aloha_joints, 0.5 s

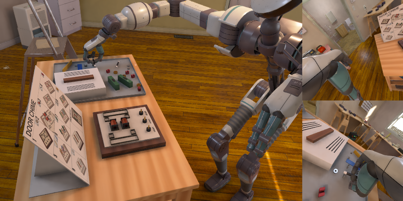R joints 122 104 -95 99 74 -48 26, 562 -781 40, 0 -1 -100, 92 -40 1, 0, tips 24 46 133, 28 68 136, 8 54 87. L joints 128 70 -65 129 76 -94 61, 617 291 294, 0 0 -100, -100 -9 0, 119, tips 22 14 152, 30 -130 154, 6 -130 154. Torso joints 317. Base. Camera 1180 470 732, -54 -62 -57, -78 63 5
[2.234, 1.228, -1.139, 2.257, 1.319, -1.637, 1.057, 1.00, 0.022, 0.014, 0.152, 0.030, -0.130, 0.154, 0.006, -0.130, 0.154, 2.127, 1.810, -1.665, 1.735, 1.284, -0.829, 0.453, 0.00, 0.024, 0.046, 0.133, 0.028, 0.068, 0.136, 0.008, 0.054, 0.087, 0.317, 0.000, 0.000, 0.000]

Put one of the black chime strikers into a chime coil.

[2.235, 1.227, -1.139, 2.257, 1.319, -1.638, 1.057, 1.00, 0.022, 0.014, 0.152, 0.030, -0.130, 0.154, 0.006, -0.130, 0.154, 2.133, 1.762, -1.556, 1.881, 1.210, -0.997, 0.640, 0.00, 0.025, 0.054, 0.129, 0.030, 0.059, 0.131, 0.008, 0.054, 0.080, 0.317, 0.000, 0.000, 0.000]
